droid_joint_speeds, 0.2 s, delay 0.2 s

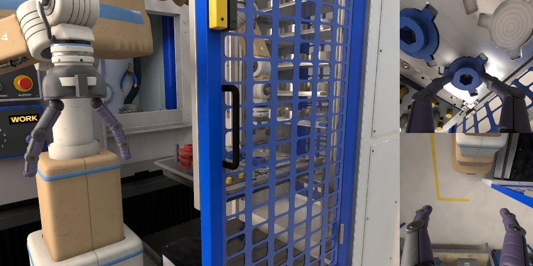R joints 21 -6 -44 94 25 -115 -70, 340 -64 183, 0 0 -100, 0 100 0, 126, tips 0 -74 146, 0 74 147. L joints 16 80 -80 86 -26 -6 -46, 135 567 37, 0 0 -100, 73 69 0, 55, tips 0 36 146, 0 -35 146. Torso joints 736. Base. Camera 833 -186 304, -80 58 -17, 59 81 -2

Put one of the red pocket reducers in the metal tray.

[0.00, 0.00, 0.00, 0.00, 0.00, 0.00, 0.00, 0.00, 0.000, 0.000, 0.000, 0.000, 0.000, 0.000, 0.02, 0.25, 0.04, 0.34, -0.06, -0.07, 0.08, 0.54, 0.000, 0.000, 0.000, 0.000, 0.000, 0.000, 0.000, 0.000, 0.000, 0.00]
